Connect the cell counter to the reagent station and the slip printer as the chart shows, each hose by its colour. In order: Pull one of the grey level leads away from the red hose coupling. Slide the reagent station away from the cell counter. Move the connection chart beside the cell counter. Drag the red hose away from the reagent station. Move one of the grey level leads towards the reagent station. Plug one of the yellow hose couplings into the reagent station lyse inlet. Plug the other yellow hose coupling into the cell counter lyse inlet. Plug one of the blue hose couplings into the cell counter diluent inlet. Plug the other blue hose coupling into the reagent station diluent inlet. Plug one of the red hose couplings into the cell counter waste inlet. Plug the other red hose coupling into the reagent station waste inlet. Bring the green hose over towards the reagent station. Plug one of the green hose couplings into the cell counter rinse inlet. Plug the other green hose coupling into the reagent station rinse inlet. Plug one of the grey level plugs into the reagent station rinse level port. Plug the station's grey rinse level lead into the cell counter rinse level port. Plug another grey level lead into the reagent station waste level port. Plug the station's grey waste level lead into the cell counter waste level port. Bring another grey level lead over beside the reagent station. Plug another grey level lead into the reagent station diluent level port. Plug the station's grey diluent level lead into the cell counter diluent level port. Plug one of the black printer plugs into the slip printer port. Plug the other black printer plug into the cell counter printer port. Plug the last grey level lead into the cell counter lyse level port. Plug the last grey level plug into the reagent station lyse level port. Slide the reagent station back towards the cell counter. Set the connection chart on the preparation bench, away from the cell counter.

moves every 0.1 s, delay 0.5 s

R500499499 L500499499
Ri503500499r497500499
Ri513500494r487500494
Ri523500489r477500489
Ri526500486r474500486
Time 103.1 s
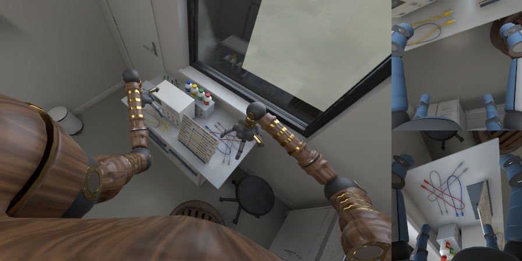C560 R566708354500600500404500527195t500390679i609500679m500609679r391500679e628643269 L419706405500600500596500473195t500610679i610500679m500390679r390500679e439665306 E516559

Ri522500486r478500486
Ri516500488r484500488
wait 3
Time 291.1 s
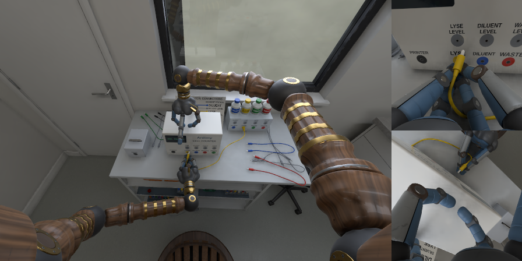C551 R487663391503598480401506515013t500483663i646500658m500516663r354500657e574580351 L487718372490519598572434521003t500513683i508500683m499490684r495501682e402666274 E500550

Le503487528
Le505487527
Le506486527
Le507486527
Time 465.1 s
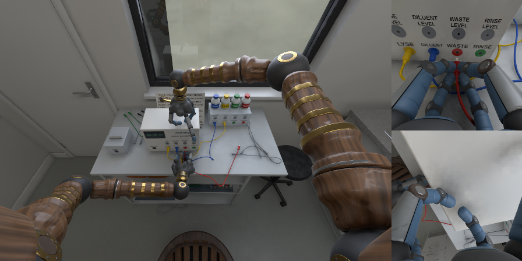C551 R481668401500600500589500546013t500483663i646500657m500516663r354500658e566561352 L483718376500541591567432531009t500516679i515500679m501487678r486500679e388648296 E500550

hold
R502499498 L502499499
hold
R501499499
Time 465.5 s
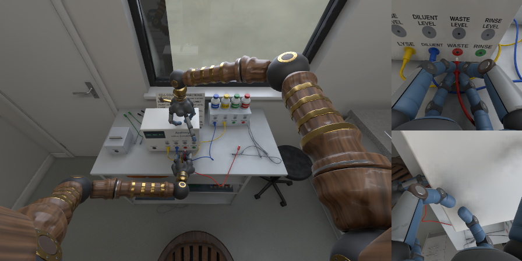C551 R481668401500600500589500546013t500483663i646500657m500516663r354500658e567561352 L483718377500541591567432531009t500516679i515500679m501487678r486500679e389648296 E500550

R501500499 L500499500501500500500
R501505499 L501499504505499500500
R502510499500500501500 L501500507509499500500
R502511499 L501500507507499500500
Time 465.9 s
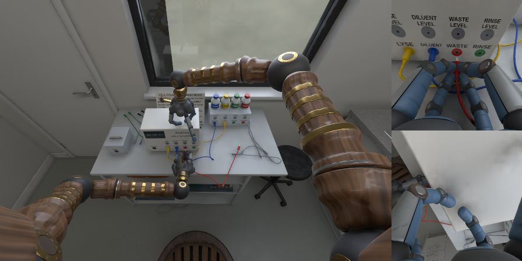C551 R482668401500600500589500546013t500483663i646500657m500516663r354500658e567561352 L483717377500541591567432531009t500516679i515500679m501487678r486500679e389648296 E500550

R501508500 L501500505
R501510499 L500501505
R502512499t500501500i499500502m500498499r501500501 L500502505
R502515499t500505498i495500504m500492496r506500505 L500502506
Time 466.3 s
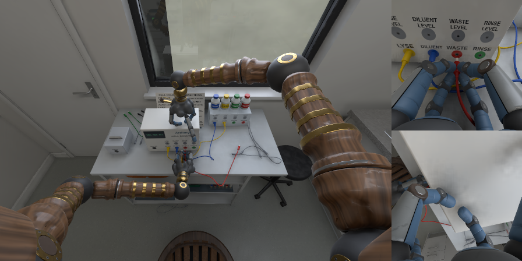C551 R482670401500600500589500546013t500484663i646500657m500516663r354500658e567563353 L483717379499535594566430527009t500516679i515500679m501487678r486500679e391649296 E500550

R502516498t500509495i492500506m500486491r507500506e494508501 L501500506
R503514498t500511494i492500506m500482487r508500506
Rt500506498m500488492r508500506
R504512498t500503500m500492496r508500506
